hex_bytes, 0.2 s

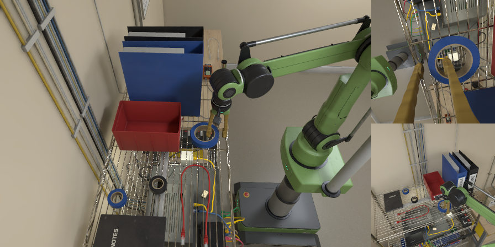R 120 814 620, 0 100 0, -100 0 5, 44. Camera 2223, 0 77 63, 100 0 0

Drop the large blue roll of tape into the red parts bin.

8017F784C8008008008AB
